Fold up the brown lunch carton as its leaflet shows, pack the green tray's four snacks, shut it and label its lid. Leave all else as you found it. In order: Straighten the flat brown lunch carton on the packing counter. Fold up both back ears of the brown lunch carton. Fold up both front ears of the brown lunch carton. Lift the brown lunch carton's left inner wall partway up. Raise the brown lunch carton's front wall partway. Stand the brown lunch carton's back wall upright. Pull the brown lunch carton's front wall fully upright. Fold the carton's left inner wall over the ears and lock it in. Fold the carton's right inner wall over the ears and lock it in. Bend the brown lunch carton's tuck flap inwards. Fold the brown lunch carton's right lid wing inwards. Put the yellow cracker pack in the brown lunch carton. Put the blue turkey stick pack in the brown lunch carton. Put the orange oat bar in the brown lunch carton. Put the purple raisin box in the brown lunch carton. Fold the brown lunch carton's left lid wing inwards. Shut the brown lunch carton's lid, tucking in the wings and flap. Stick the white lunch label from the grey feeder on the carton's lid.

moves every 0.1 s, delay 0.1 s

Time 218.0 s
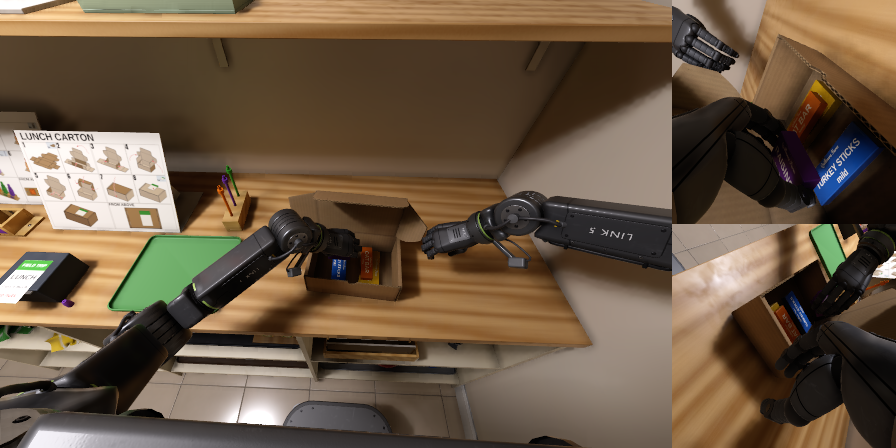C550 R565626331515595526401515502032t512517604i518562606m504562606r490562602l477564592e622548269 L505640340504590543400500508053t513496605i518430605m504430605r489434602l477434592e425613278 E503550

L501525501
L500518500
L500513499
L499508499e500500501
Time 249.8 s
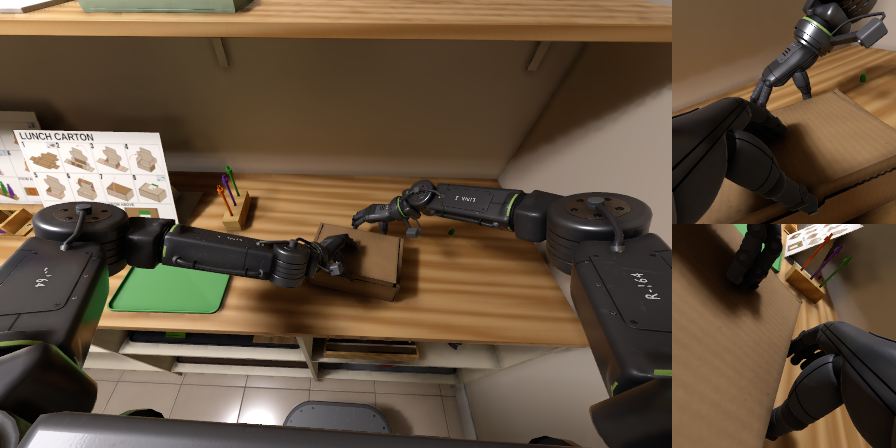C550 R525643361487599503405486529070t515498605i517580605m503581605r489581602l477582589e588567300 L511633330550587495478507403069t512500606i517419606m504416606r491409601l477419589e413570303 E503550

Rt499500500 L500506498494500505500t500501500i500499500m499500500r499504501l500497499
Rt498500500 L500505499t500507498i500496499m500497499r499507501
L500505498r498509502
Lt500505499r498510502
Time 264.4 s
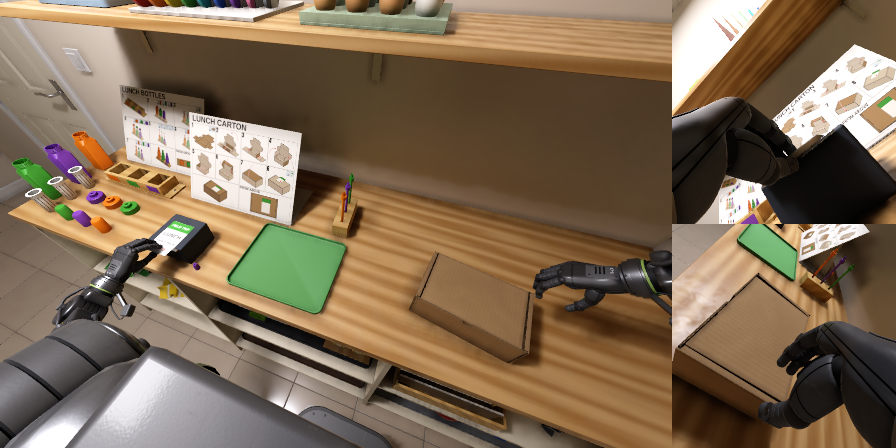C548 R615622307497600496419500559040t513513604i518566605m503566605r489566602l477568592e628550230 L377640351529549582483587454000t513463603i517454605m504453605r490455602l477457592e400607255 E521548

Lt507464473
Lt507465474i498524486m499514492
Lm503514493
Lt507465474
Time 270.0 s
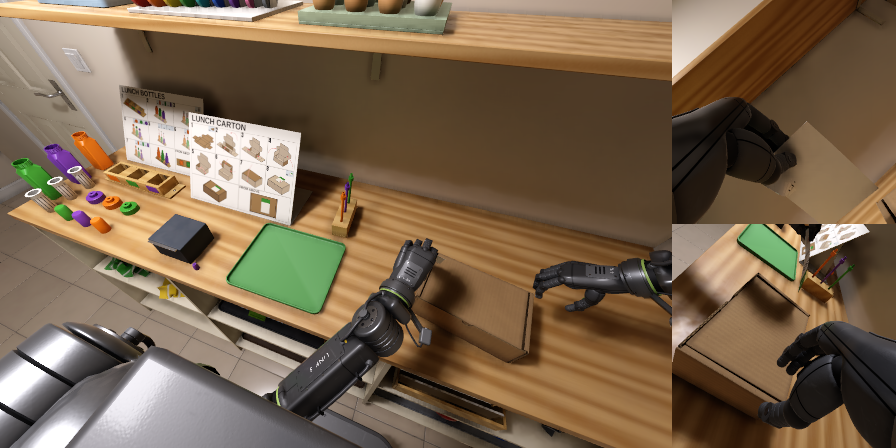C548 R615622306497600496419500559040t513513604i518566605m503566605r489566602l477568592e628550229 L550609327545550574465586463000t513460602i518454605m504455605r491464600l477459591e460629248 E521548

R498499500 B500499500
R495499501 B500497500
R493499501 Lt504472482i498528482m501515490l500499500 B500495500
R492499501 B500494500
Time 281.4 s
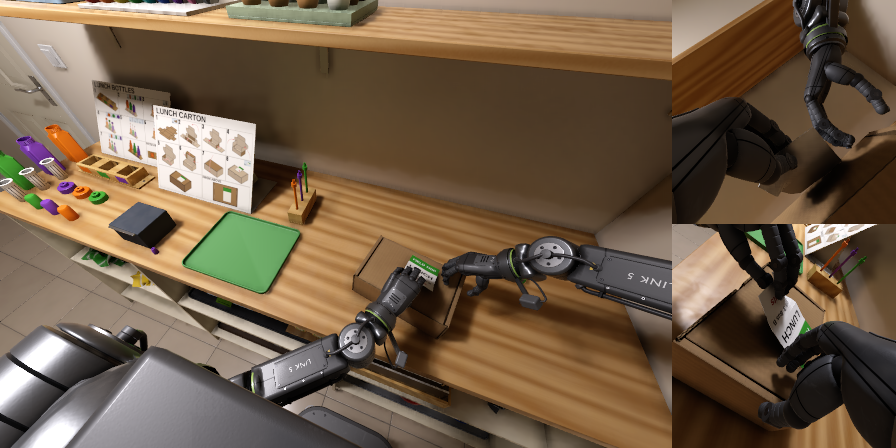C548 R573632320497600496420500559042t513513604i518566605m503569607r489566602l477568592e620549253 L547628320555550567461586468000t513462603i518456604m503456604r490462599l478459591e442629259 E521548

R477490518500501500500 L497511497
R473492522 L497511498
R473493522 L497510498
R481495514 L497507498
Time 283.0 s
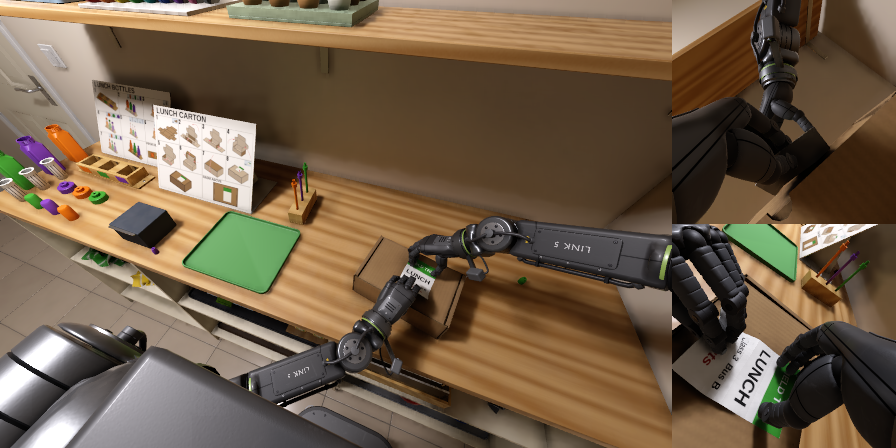C548 R556635333497600496420500560040t513513604i518566605m503566605r489566602l477568592e608551269 L546633319555550567461586468000t513462603i518456605m503456604r491461599l478459591e441628259 E521548

hold
L500500499
hold
hold
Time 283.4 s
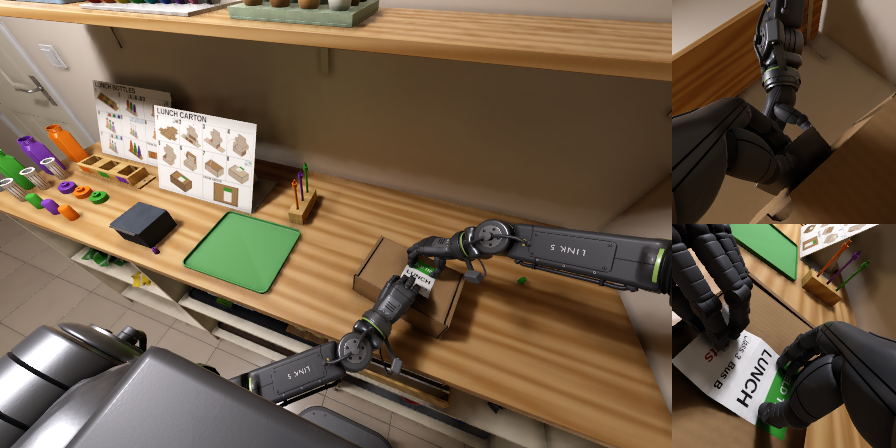C548 R556636334496600497420499560040t513513604i518566605m504565604r489566602l477568592e608552269 L547633319555550567461586468000t513462603i518455605m503456604r491461599l478459591e442629260 E521548

Rm499501502 Lt501483492i499515493m501505498r500501499
Lt501500500i500501500m500501500r500501500
Rm499502503 Lt500501500i500499500m500499500r500499500l500499500
Lt500502500i501499500m500498500r500498500l500498500
Lt500502499i500498499m500497499r500497500l500497500
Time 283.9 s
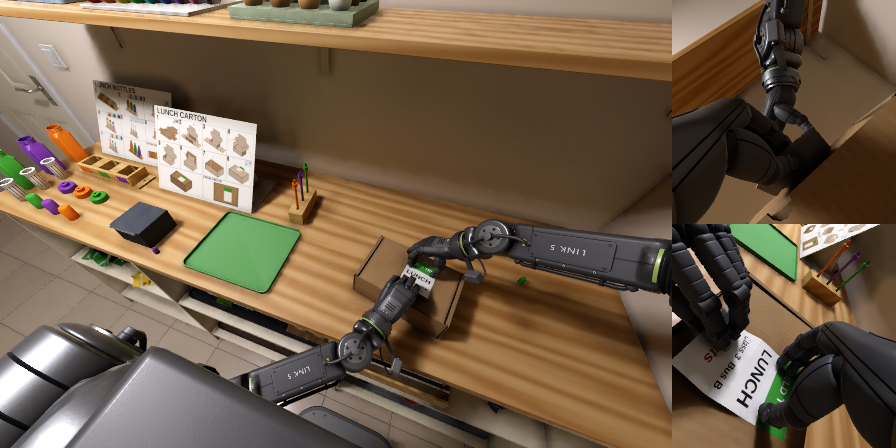C548 R556635334496600497420499560040t513513604i518566605m503564604r489566602l477568592e609552269 L547633319555550567461586468000t513464603i517454605m503455604r491461600l478459591e442629260 E521548

Rm499503503 Lt500502500i500497500m500497500r500497500l500496500
R501505499499501499500 Lt500508500i500494500m500495500r500491501l499490500
Lt500510501m500495501r499491502l500492500
Rm499504502 Lt500510501r499491502l500493500
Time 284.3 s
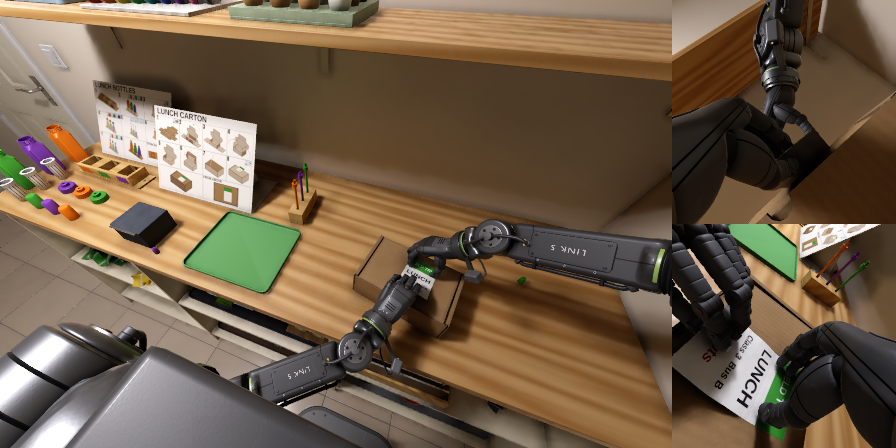C548 R556635334496600497420499560039t513513604i518566605m503564605r489566602l477568592e608552269 L547633319555550567461586468006t512469603i518450605m503451604r491454600l477452591e442629260 E521548

Lt500507501m501498501l500495500
L498499497t500505501
Rm499505502 L495499493
L492498489t501502501
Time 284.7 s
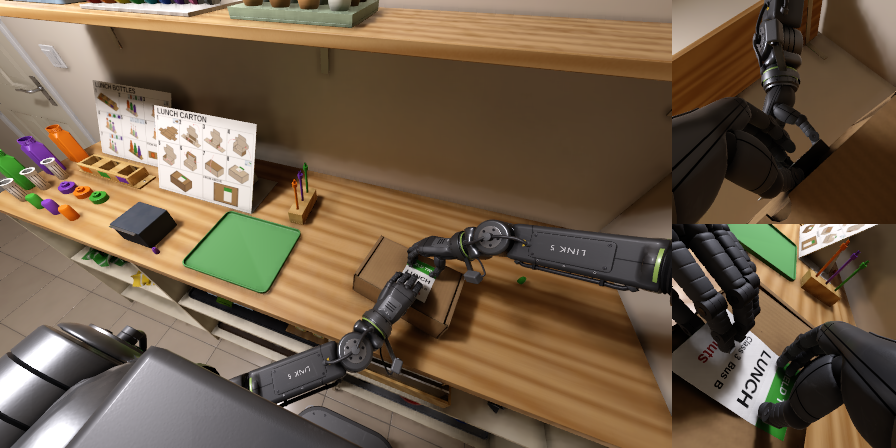C548 R556635334496600497420499560039t513513604i518566605m503564605r489566602l477568592e608552269 L546633319555550567461586468017t512477604i518447605m503448605r490448602l477445591e441629259 E521548

L490498485t501501500
L487497485
Rm499506503 L483495489t501499500
L474492500t500497500
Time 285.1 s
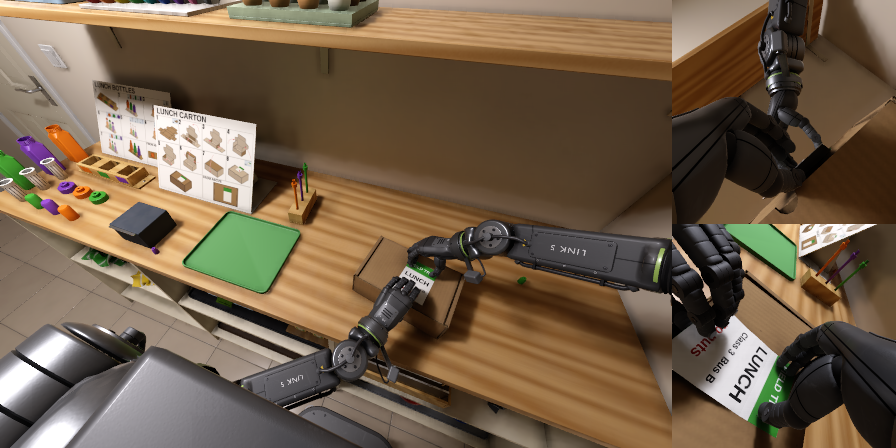C548 R556635334497600497420499560040t513513604i518566605m503565605r489566602l477568592e608552269 L543633314555550567461586468018t513478605i518447605m504448605r490448602l477445591e437628256 E521548

Rm500506502 L462487513r500499500
R498503496 L453484522
R494499490m501506502 L448482527
R490497483 L447481528
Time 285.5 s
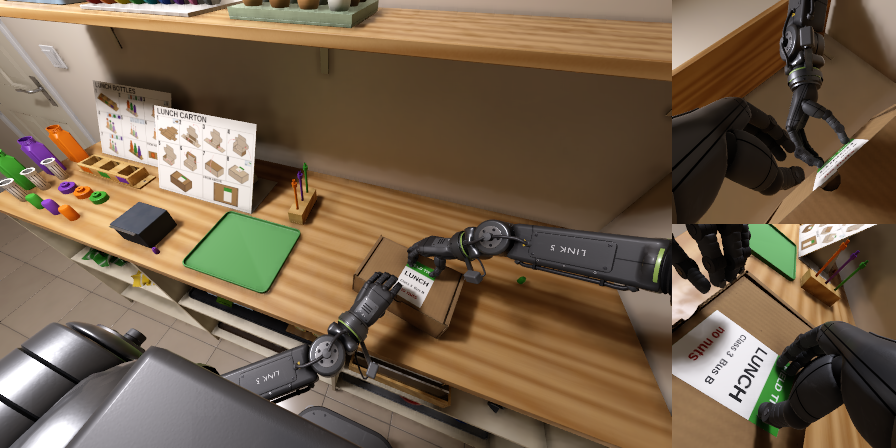C548 R556635334497600497420499561040t513513604i518566605m502566605r489566602l477568592e608550269 L530628319555551566460586468015t513475605i518447605m504448605r490447602l477445591e423623258 E521548

R487495479 L447480527
R488497480m501502501 L447480526e455468516
R490500484m500497499 L447480526e456464516
R493505489m500495498 L458485522e465469513
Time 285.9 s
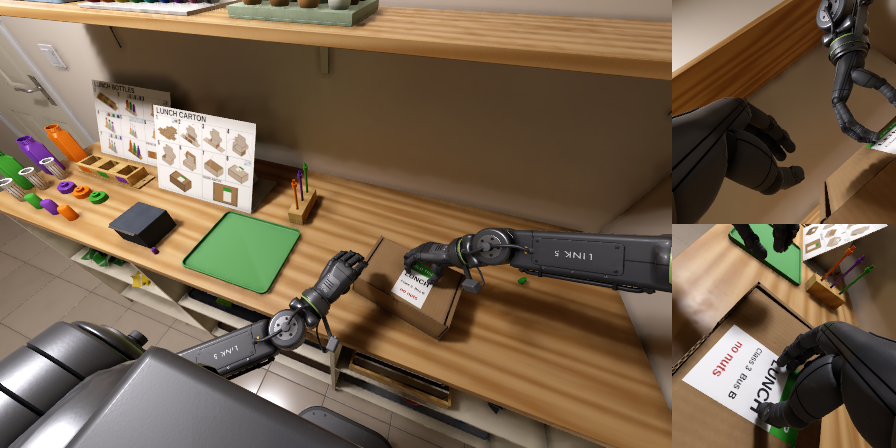C548 R552634327497600496421500561043t513513604i518566605m504571607r489566602l477568592e608545269 L511621328555551566460586468015t513475605i518447605m504448605r490447602l477445591e406612263 E521548

R496508494 L475491513
R499508497 L491497505
Rm500499500
R500503494
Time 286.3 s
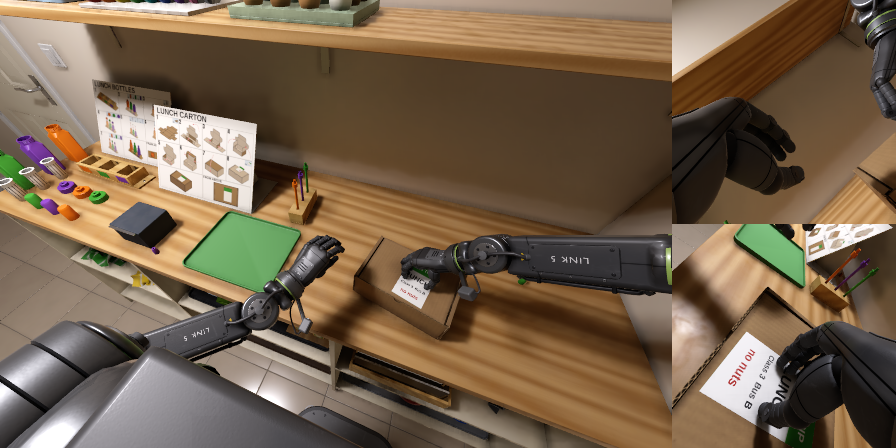C548 R551636325497600497420499561040t513513604i518566605m503566604r489566602l477568592e607545270 L502618333555550566461586468015t513475605i518447605m504448605r490447602l477445591e402607265 E521548

R497498490m500499501
R493495485
R490494483
R490497484
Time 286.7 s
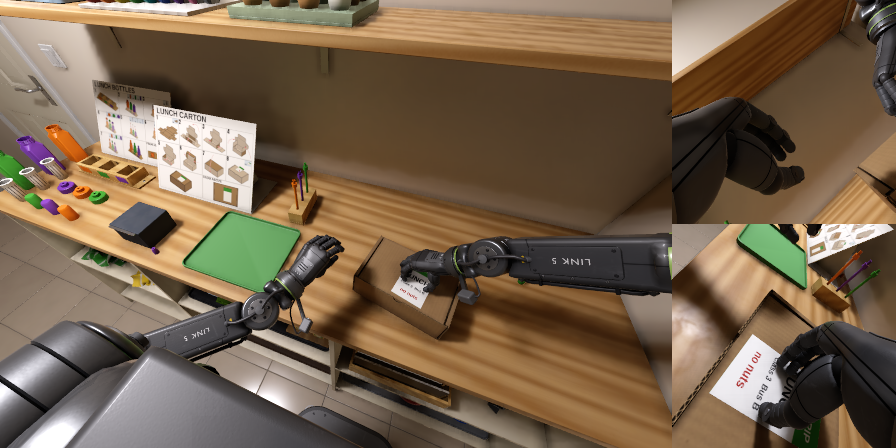C548 R549635322497600496420500561040t513513604i518566605m503565605r489566602l477568592e605540270 L502619333555550567461586468015t513475605i518447605m504448605r490447602l477445591e401607265 E521548

R492502487
R495506491
R498508495
R499507498
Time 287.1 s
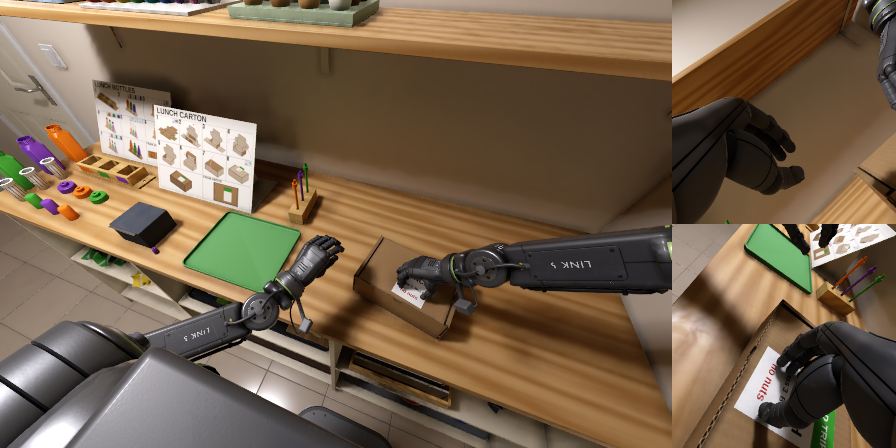C548 R547636319497600496420500561040t513513604i518566605m503565605r489566602l477568592e603538272 L502618333555550567461586468015t513475605i518447605m504448605r490447602l477445591e401607265 E521548

Rm500501501
R500498498
R500484498
R506471495500500500500m501502501
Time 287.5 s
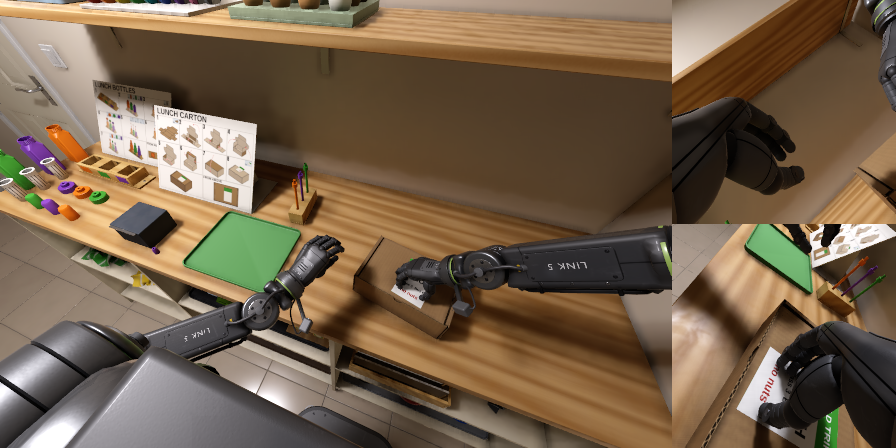C548 R547636319497600496420500561040t513513604i518566605m503565605r489566602l477568592e603537272 L502619333555550567461586468015t513475605i518447605m504448605r490447602l477445591e402607265 E521548

R515463489503501501500
R527468480506503501500m500500499e526479463
R537478474509504501500m500499500e537493451
R543486470510505501500e546510439
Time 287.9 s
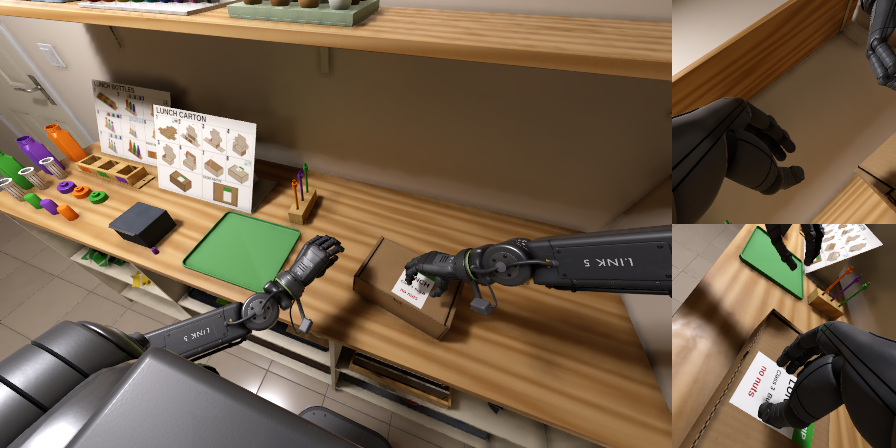C548 R553624314496600501422496562040t513513604i518566605m504566605r489566602l477568592e611529260 L502618333555550567461586468015t513475605i518447605m504448605r490447602l477445591e402607265 E521548

R548490468511505502500e550527423
R551491466512505502500e547540408
R552492464512505501500e537548398
R548492466511505501500e522550401
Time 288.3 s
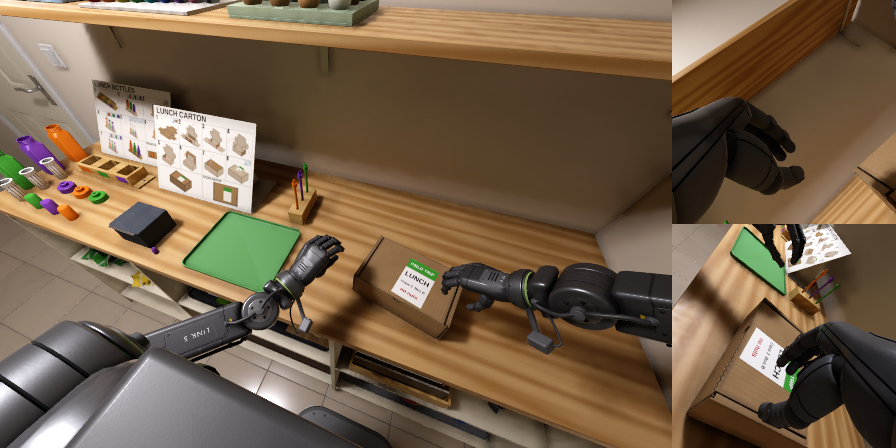C548 R570620304494599515426486566040t513513604i518566605m504565605r489566602l477568592e627540229 L502618333555550567461586468015t513475605i518447605m504448605r490447602l477445591e401607264 E521548

R533495476508504500500
R516498488
hold
hold
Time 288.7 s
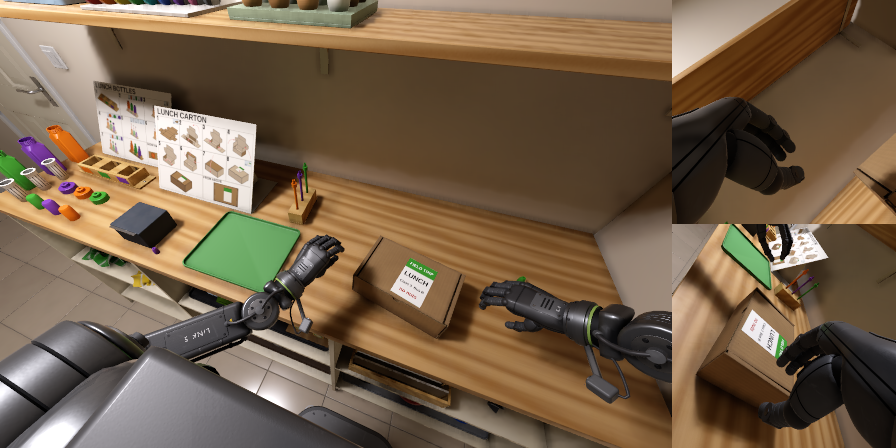C548 R581619298495597525429479567040t513513604i518566605m504565605r489566602l477568592e629549213 L502618333555550567461586468015t513475605i518447605m504448605r490447602l477445591e401608266 E521548

hold
R487503510496498500500e500495526
R474506520493497499500e498495549
R464509529491496499500e495500562
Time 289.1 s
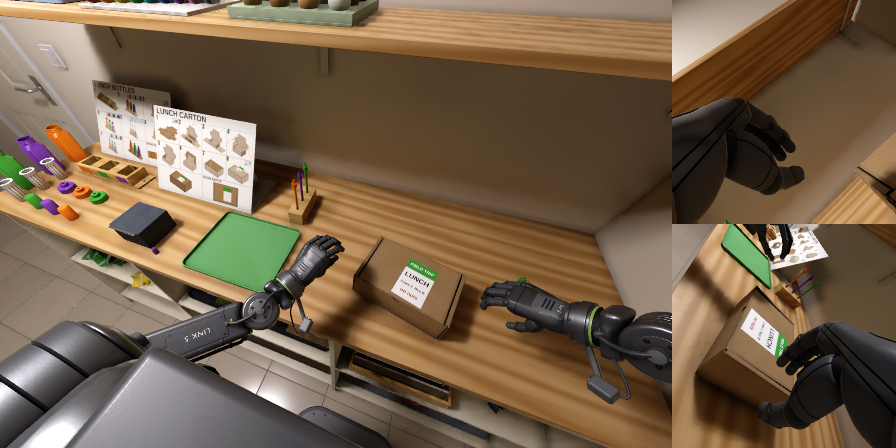C548 R579620300495597522428481567040t513513604i518566605m504565605r489566602l477568592e629548220 L502618333555550567461586468015t513475605i518447605m504448605r490447602l477445591e401608265 E521548

R461510533490496499500e492505561
R461510532490496499500
R461510531490496499500
R462510530491496499500
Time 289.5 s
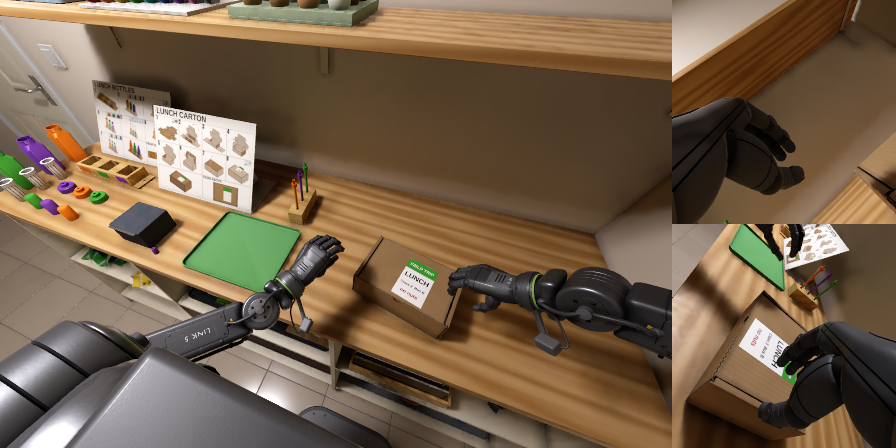C548 R566624310495599509424491565040t513513604i518566605m504565605r489566602l477568592e625549241 L502619333555550567461586468015t513475605i518447605m504448605r490447602l477445591e402608264 E521548

R462510530491496499500
R466513527492496499500
R472517522494497499500
R483520514497498500500
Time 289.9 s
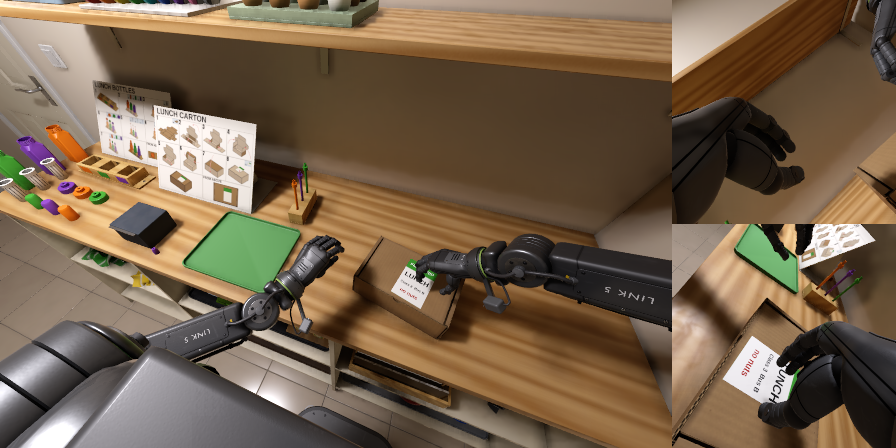C548 R553628320497600497421499561040t513513604i518566605m504565605r489566602l477568592e616552259 L502619333555550567461586468015t513475605i518447605m504448605r490447602l477445591e402608264 E521548

R492521505
R498518500
R500514498
R502508501e497502504
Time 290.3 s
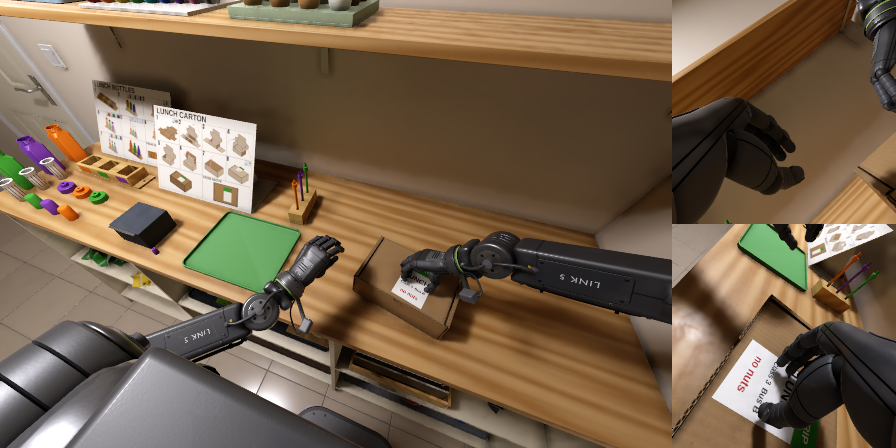C548 R550635323497600495420500561040t513513604i518566605m504565605r489566602l477568592e613557263 L502619333555550567461586468015t513475605i518447605m504448605r490447602l477445591e402608264 E521548

R503503503e497498504
R505503505m499501501
R506501506
R507496507m499503501
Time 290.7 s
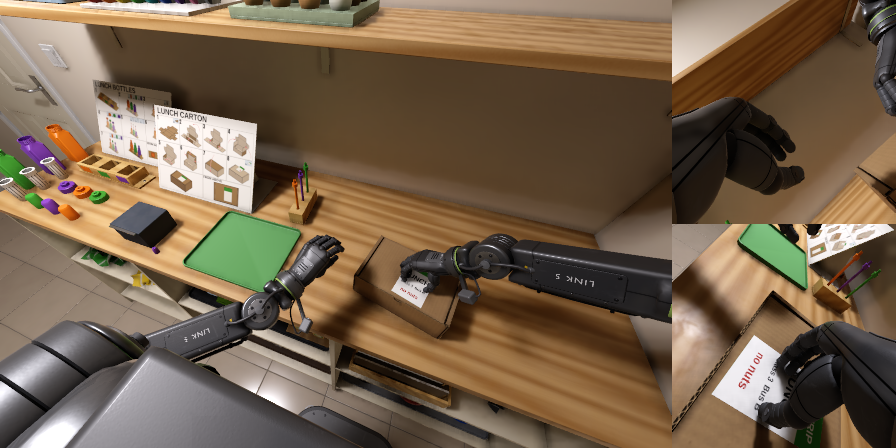C548 R551636324496600496420499560039t513513604i518566605m504564604r489566602l477568592e613556264 L502618333555550567461586468015t513475605i518447605m504448605r490447602l477445591e402608265 E521548

R508491509m499503501
R511492514m499503501 L500499499
R513495518m499500500
R511501516m500499500
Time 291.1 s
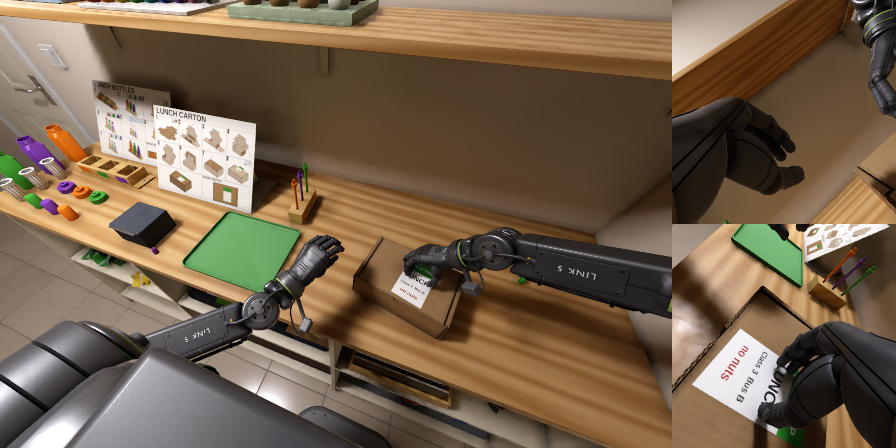C548 R553634328496600496420500561041t513513604i518566605m503567606r489566602l477568592e613557264 L502618333555550567461586468015t513475605i518447605m504448605r490447602l477445591e401608264 E521548

R508505512
R505509506
R502509502
R501507499
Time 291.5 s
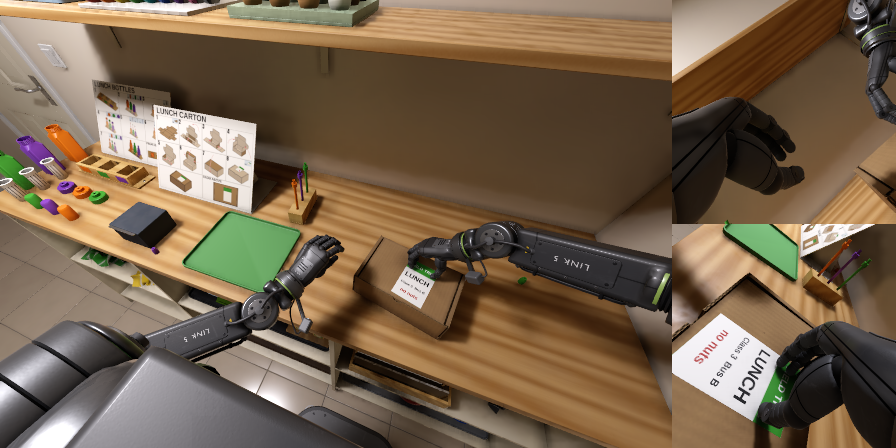C548 R556635333496600496420500560040t513513604i518566605m503565605r489566602l477568592e612560265 L502618333555550567461586468015t513475605i518447605m504448605r490447602l477445591e402608264 E521548

R501504499m500501501
R501494499
R502482498
R505470494500501500500m500501501
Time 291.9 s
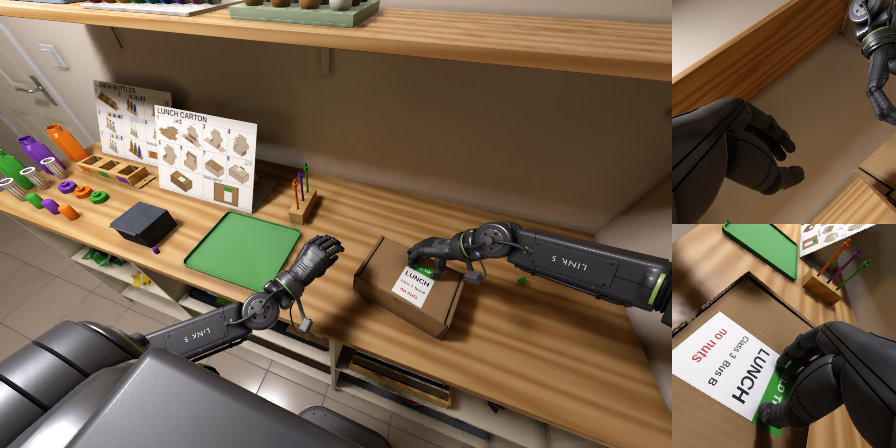C548 R556635333496600496420500561040t513513604i518566605m503566605r489566602l477568592e612559265 L502619333555550567461586468015t513475605i518447605m504448605r490447602l477445591e402608264 E521548

R508465485502501500500
R517471472505502500500
R524481461508503501500
R530488455510504502500
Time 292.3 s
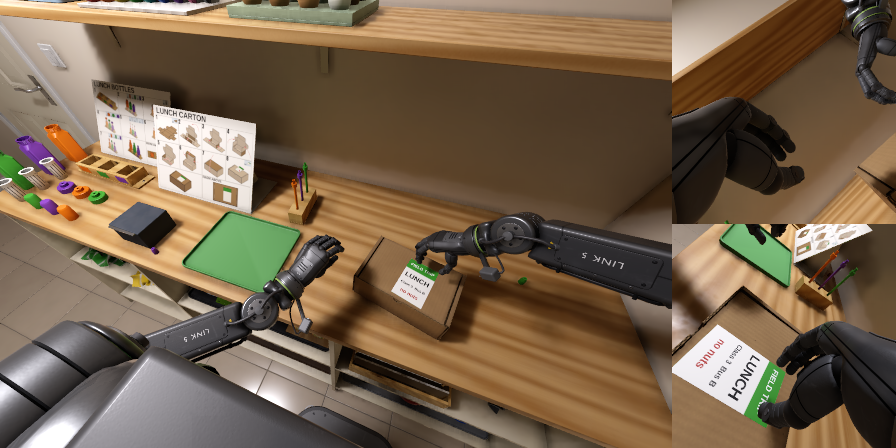C548 R561624327497600500421498562040t513513604i518566605m503566606r489566602l477568592e620551254 L502618333555550567461586468015t513475605i518447605m504448605r490447602l477445591e402608264 E521548

R532492452510505502500
R533492451510505501500
R532492451510505501500
R531493451510505501500
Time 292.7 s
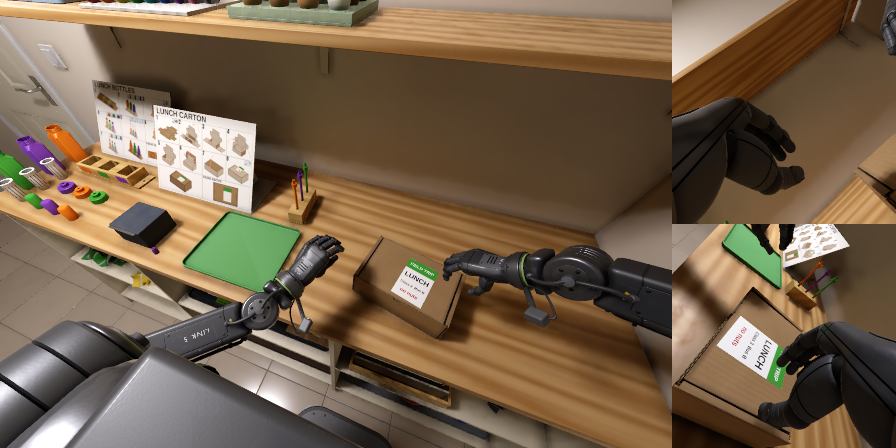C548 R572621311495599513425488566040t513513604i518566605m503566606r489566602l477568592e628551230 L502618333555550567461586468015t513475605i518447605m504448605r490447602l477445591e401608264 E521548

R529494454509504501500
R520496468506503501500
R510498484
hold
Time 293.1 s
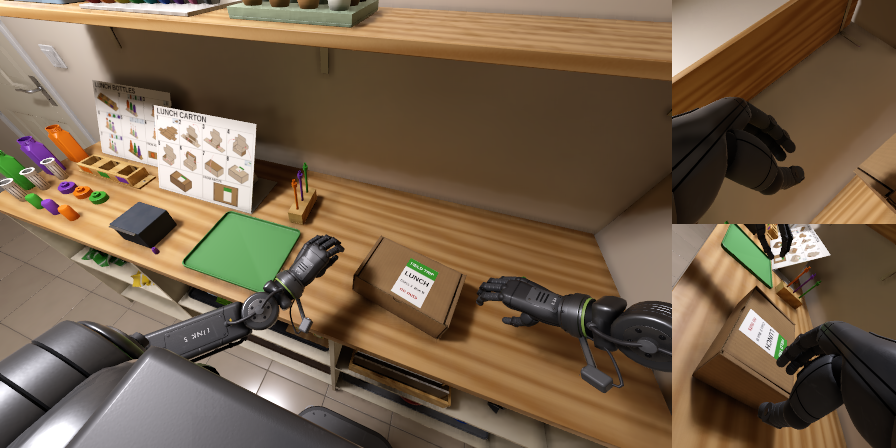C548 R581619299495597524429480567040t513513604i518566605m503566606r489566602l477568592e629554211 L502618333555550567461586468015t513475605i518447605m504448605r490447602l477445591e401608265 E521548

hold
hold
hold
hold
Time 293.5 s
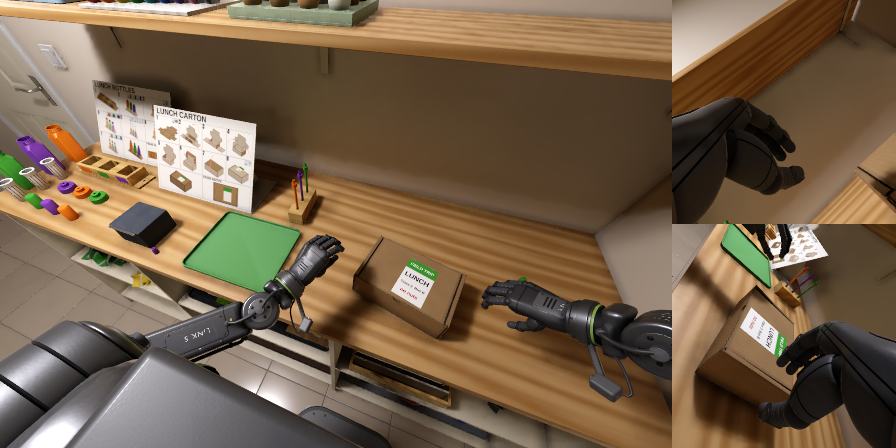C548 R581619298495597523429480568040t513513604i518566605m503566606r489566602l477568592e629554210 L502618333555550567461586468015t513475605i518447605m504448605r490447602l477445591e401608264 E521548

hold
hold
hold
hold
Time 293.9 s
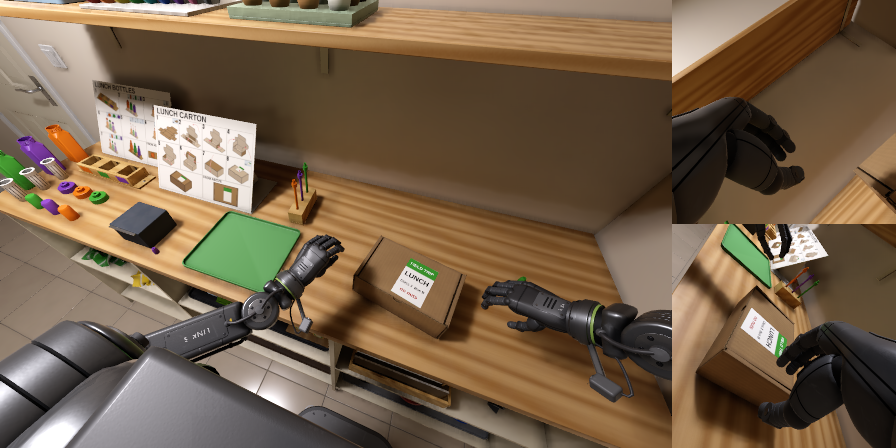C548 R581619298495597523429480568040t513513604i518566605m503566606r489566602l477568592e629554211 L502618333555550567461586468015t513475605i518447605m504448605r490447602l477445591e401608264 E521548

R499499499
hold
hold
hold
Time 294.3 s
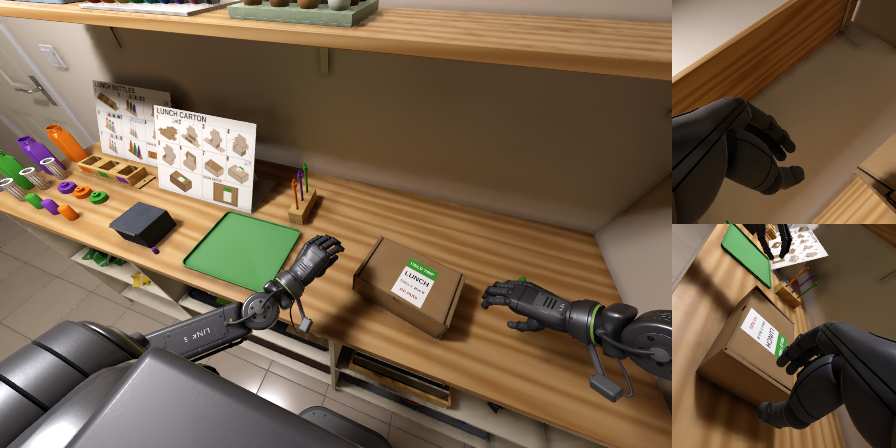C548 R581619298495597523429480568040t513513604i518566605m503566606r489566602l477568592e629554211 L502618333555550567461586468015t513475605i518447605m504448605r490447602l477445591e401608265 E521548

hold
hold
hold
hold
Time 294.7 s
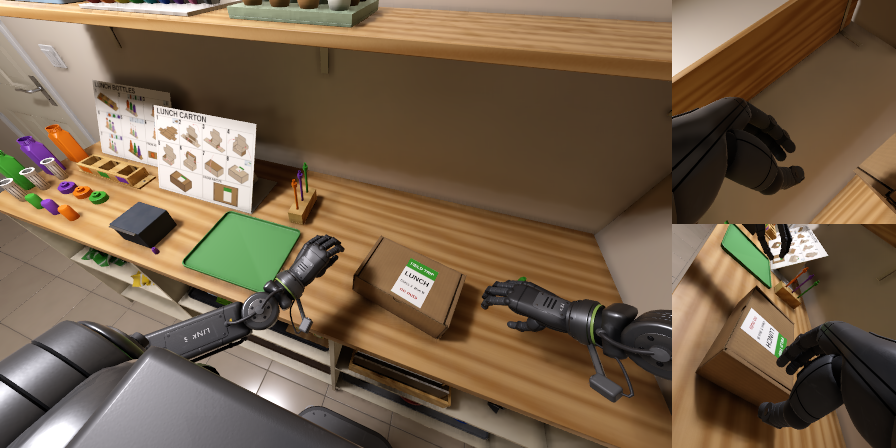C548 R581619298495597523429480568040t513513604i518566605m503566606r489566602l477568592e629554210 L502618333555550567461586468015t513475605i518447605m504448605r490447602l477445591e401608264 E521548

done
